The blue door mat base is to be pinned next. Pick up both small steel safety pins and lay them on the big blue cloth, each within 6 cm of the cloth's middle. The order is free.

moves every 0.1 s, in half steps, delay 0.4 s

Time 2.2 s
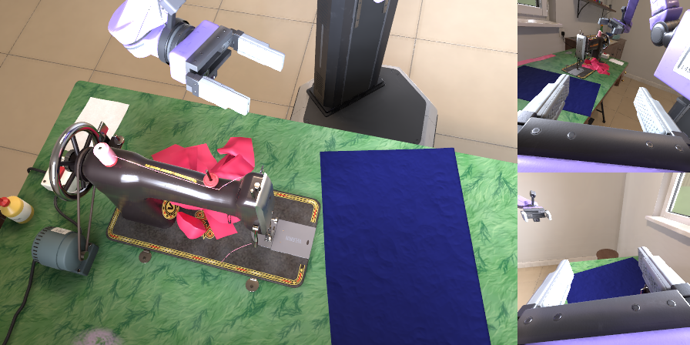C565 R489636340587507451453477414094e493566373 L621647356401507489488498599094e681602435

hold
R500494500 L500494500
R500482500e500482500 L500480500e500482500
R500462500e501464502 L500462500e500464500
R501446502e501448504 L500446500e501448502
R501440502e504444507 L501442502e501446502
R500442500e502446506 L501442502e501446502
R500448500e501450502 L500448500e500450500
R500456500e497454497 L500456500e499454498
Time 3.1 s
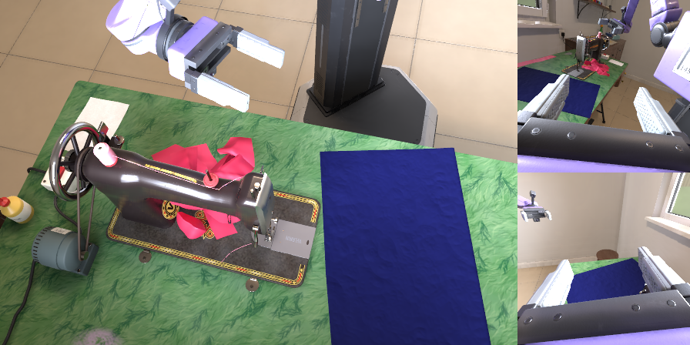C565 R489633340587507451454477414094e493564374 L621644356401507489488498599094e681599436

R500470500e495464487 L500470500e501462496
L500486500
hold
hold
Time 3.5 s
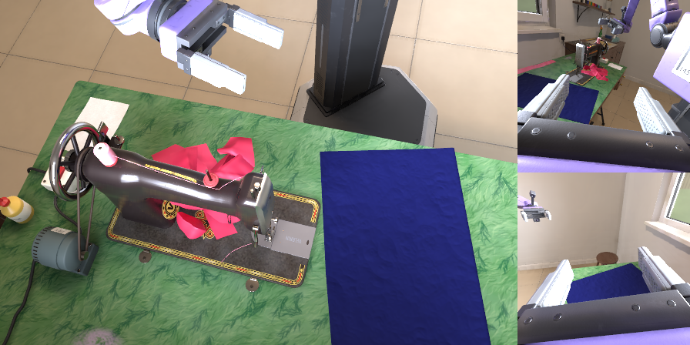C565 R489622340587507451454477414094e494553375 L621634356401507489488498599094e681589436

hold
hold
hold
R490516501502506501460
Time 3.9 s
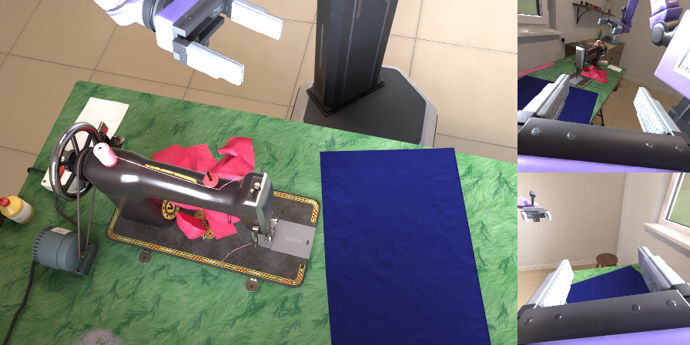C565 R489618340587507451453477414094e493549373 L621630356401507489488498599094e682585435

R478536502506512500460
R461566502513522501460
R449588501517530502460
R444602500519536503500
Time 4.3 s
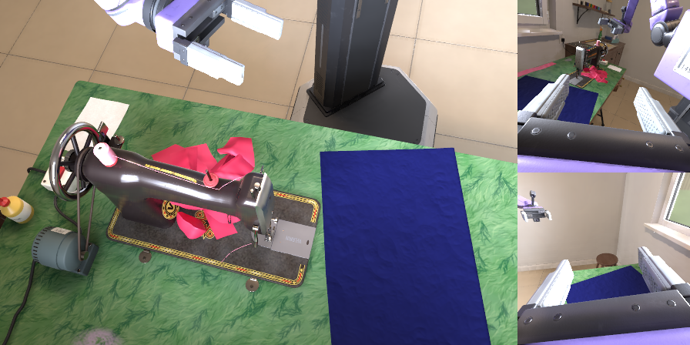C565 R489618340587507451453477414094e493549373 L621630356401507489488498599094e681585435

R448606499522538505500
R454606499522540505500
R456606499522540505500
R459604500522540505500e473564466
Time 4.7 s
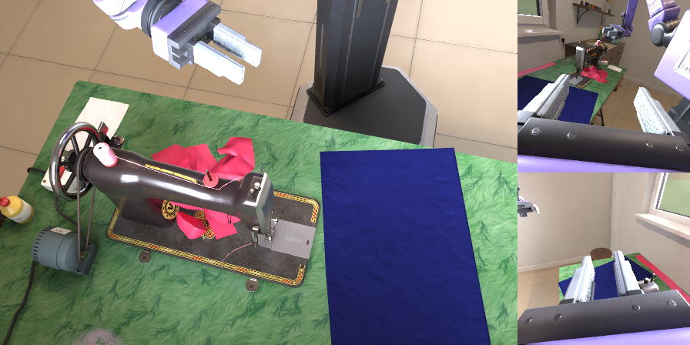C565 R483628340581511442444482419016e488555367 L621630356401507489488498599094e682585435

R461604500524540504500e477562469
R463604501524540504500e480560472
R465602501524540504500
R465602501522540505500e471546493
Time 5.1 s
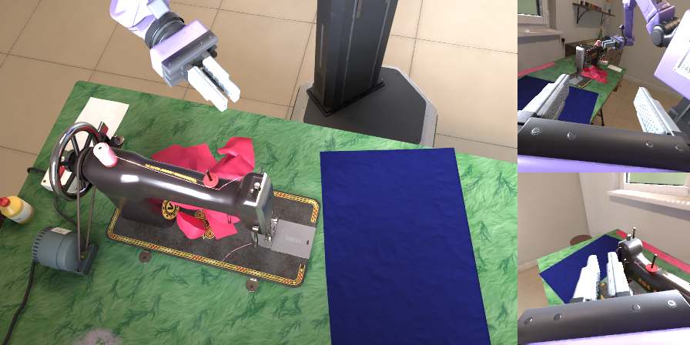C565 R474648340564521426426491433015e480567360 L621630356401507489488498599094e682585435

R468600502522540505500e469540502
R469598502522538505500
R472590503522536505500
R478570502517528504500
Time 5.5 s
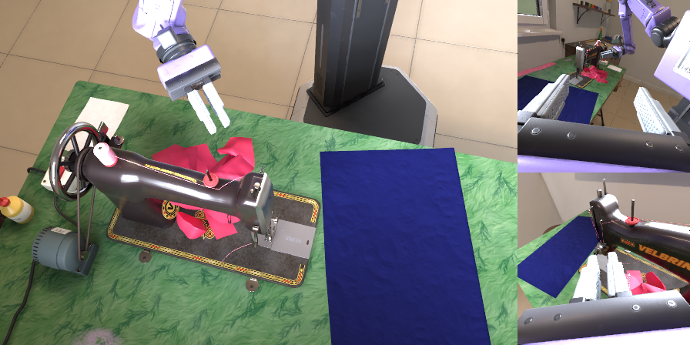C565 R467667340544533416412497453015e476578355 L621630356401507489488498599094e681585435

R486548502513520503500
R492524502
hold
hold
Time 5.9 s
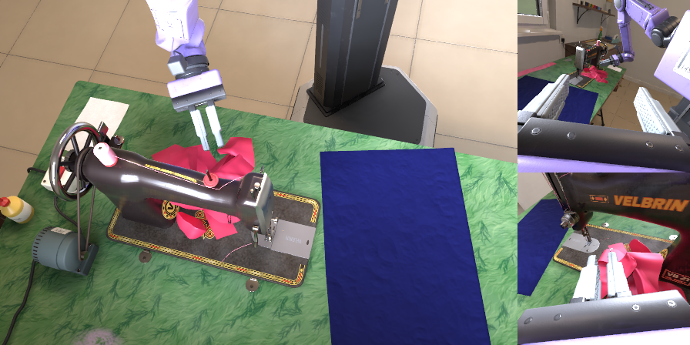C565 R461685340522545413403500475015e470586355 L621630356401507489488498599094e681585435

R500500500
hold
R501502498
R504504484
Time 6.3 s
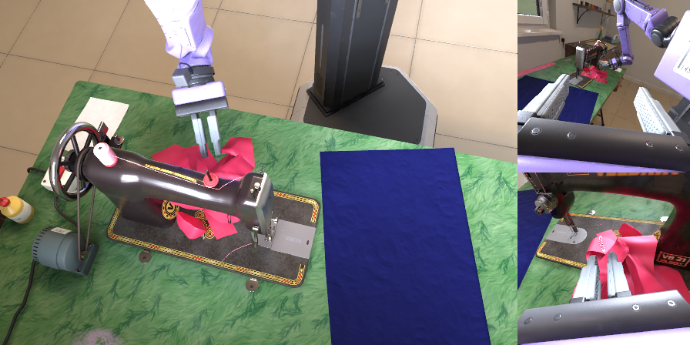C565 R459692340514550415401500484015e468588355 L621630356401507489488498599094e681585435

R506510467
R511516446
R515522430502500499500
R518524419e517502485
R518526417e518504483
R518526419502500499500e516508483
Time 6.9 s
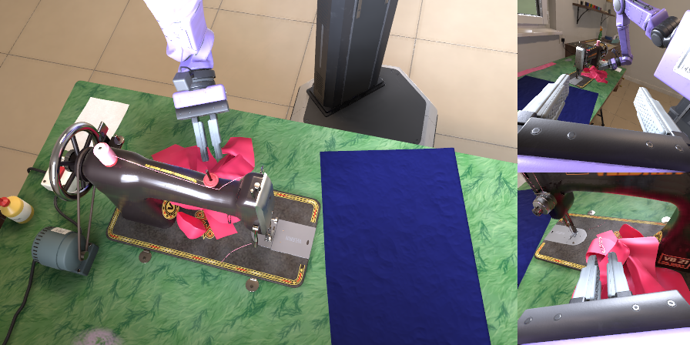C565 R460692338514550415401500483015e469588355 L621630356401507489488498599094e681585435

R517526421
R512530437502500501500
R509534456
R505532478
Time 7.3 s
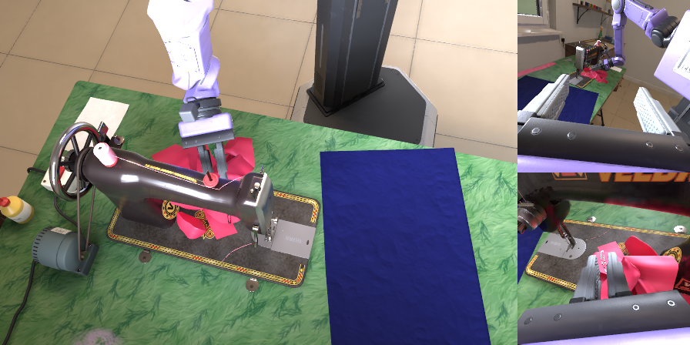C565 R463697324514550415401500483015e471589353 L621630356401507489488498599094e681585435

R501526489
R499522498
R500518500
hold
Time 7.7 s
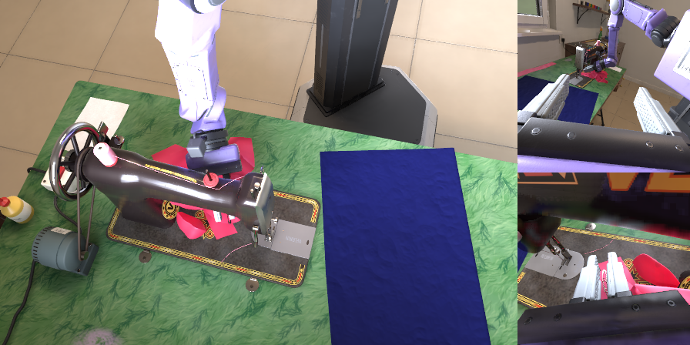C565 R465703311514551415401500483015e472592351 L621630356401507489488498599094e681585435

hold
hold
hold
hold
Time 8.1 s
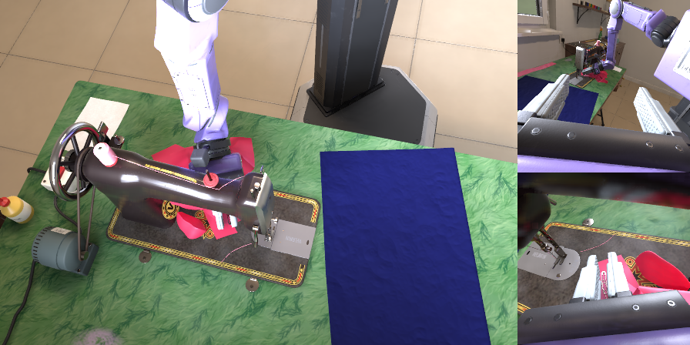C565 R466707310514552415401500483015e469596352 L621630356401507489488498599094e681585435

hold
hold
R500502500500500500493
hold
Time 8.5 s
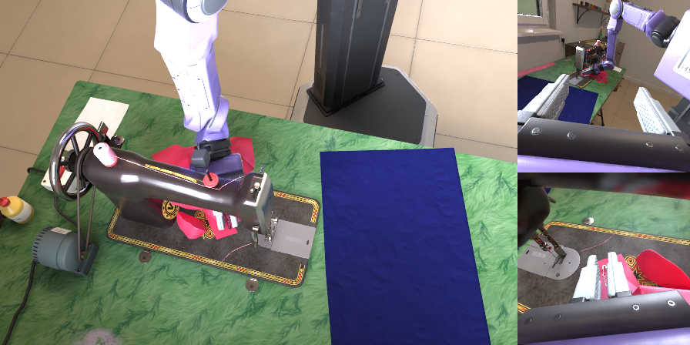C565 R466707310514551415401500483015e469596352 L621630356401507489488498599094e681585435

hold
R498502501502500499497
hold
R500502500500500500507
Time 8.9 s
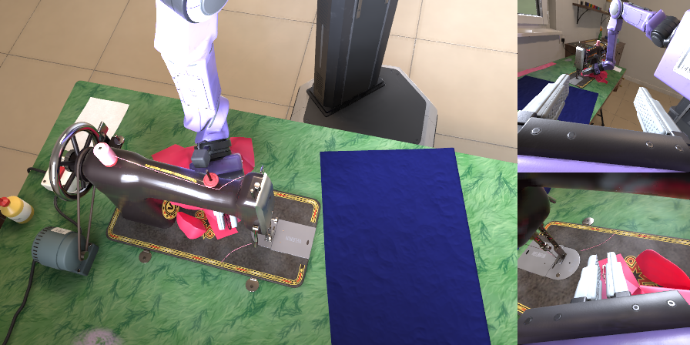C565 R466707310514551415401500483006e469596352 L621630356401507489488498599094e681585435

R499502498500500500500
hold
hold
hold
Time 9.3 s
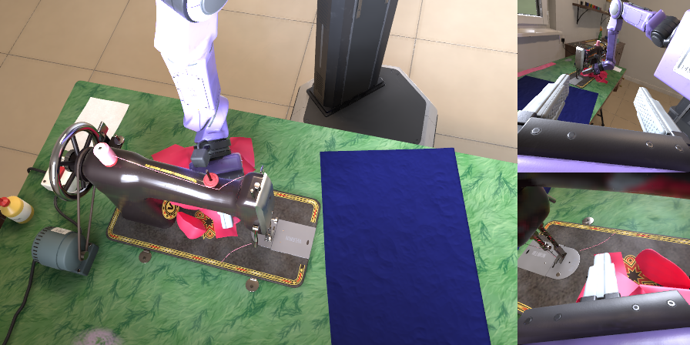C565 R466707310514552416401500483000e469596352 L621630356401507489488498599094e681585435

hold
hold
hold
R500492500
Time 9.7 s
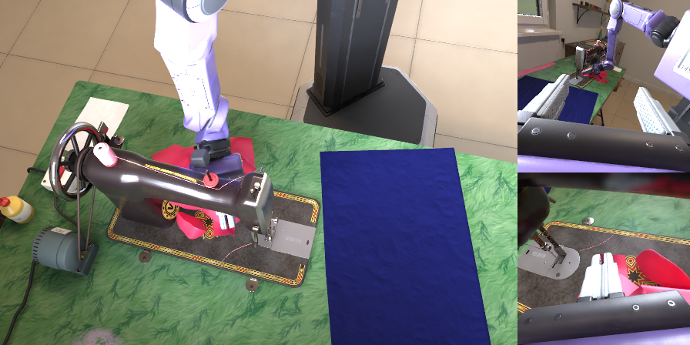C565 R466707310514551415401500483004e469596352 L621630356401507489488498599094e681585435

R501480502
R499464513
R495454528
R487454555
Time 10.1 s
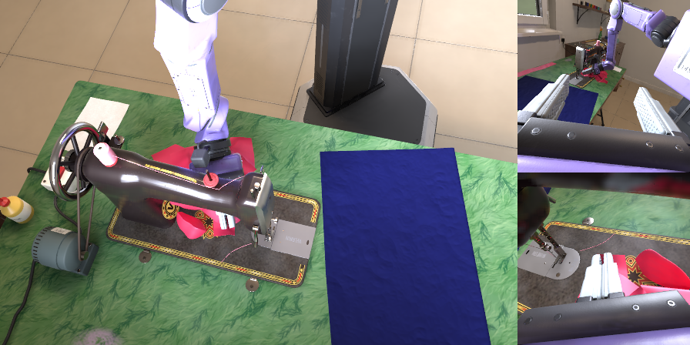C565 R466707310514551415401500483004e469596352 L621630356401507489488498599094e681585435

R483462577
R480470590e496490507
R480474588
R484480572
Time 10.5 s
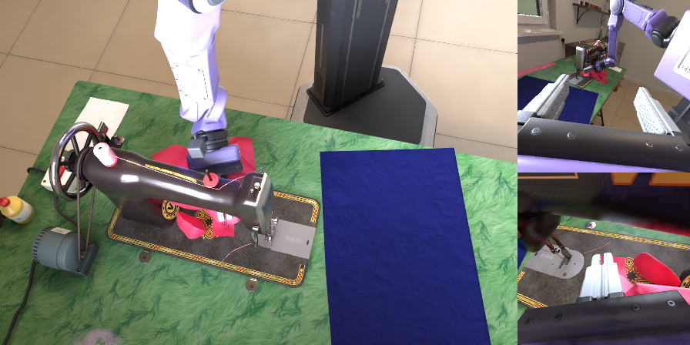C565 R465701313514552416401500483004e472591351 L621630356401507489488498599094e681585435

R489486552
R495492530
R497496513
hold
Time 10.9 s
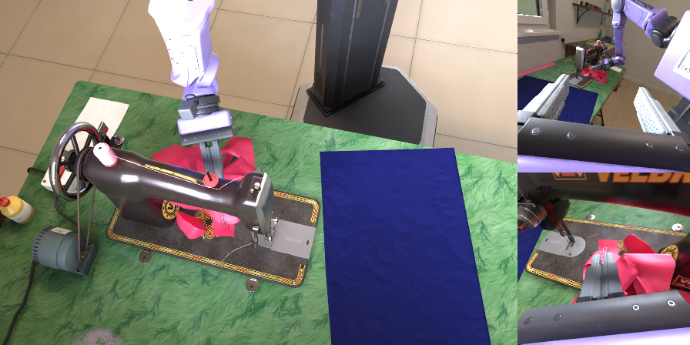C565 R461695329514552416401500483004e472588353 L621630356401507489488498599094e681585435

hold
hold
R502506483502500499511
R503512462504500501500
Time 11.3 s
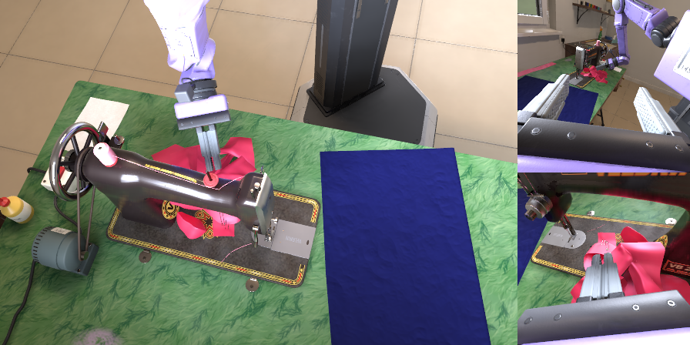C565 R460694334514552416401500483004e470588354 L621630356401507489488498599094e681585435

R504522437509502502500
R506528426511502501500
R505534433509502502500
R504536451e505520488
R501534473502502501500
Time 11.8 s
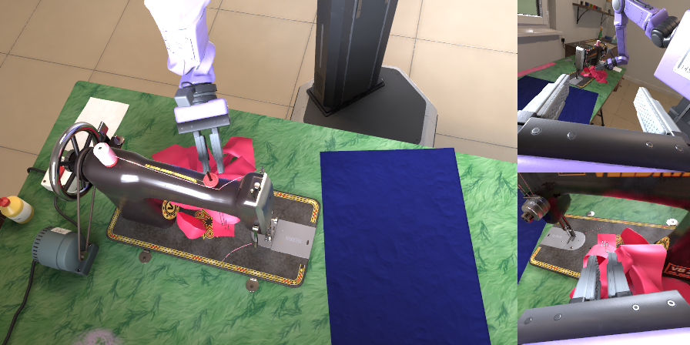C565 R460695331514552416401500483015e471588353 L621630356401507489488498599094e681585435

R499530490
R499524498
R500520500
R500518500
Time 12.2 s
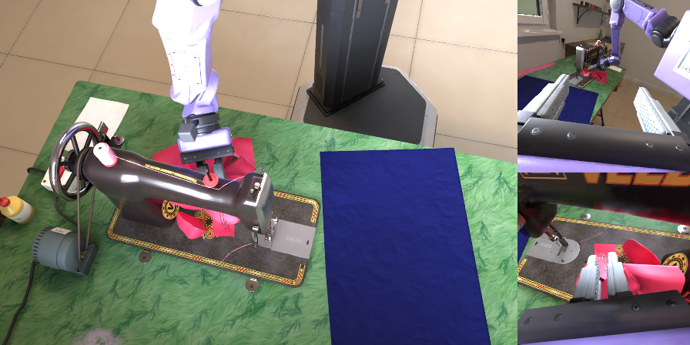C565 R461701319513557419401500484015e474589351 L621630356401507489488498599094e681585435

R500516500
hold
hold
hold
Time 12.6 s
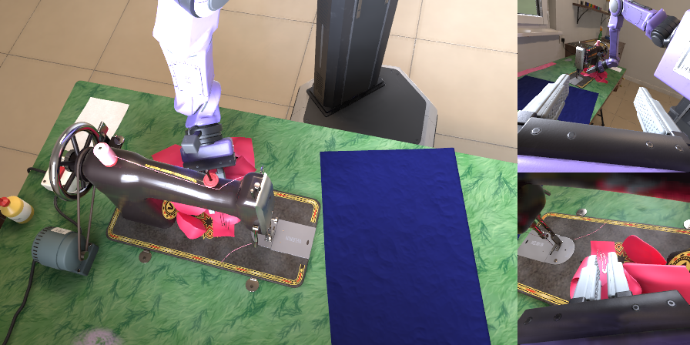C565 R461706318512557419401500485015e472593351 L621630356401507489488498599094e681585435

hold
R500502500502500499493
hold
R500502500502500499497
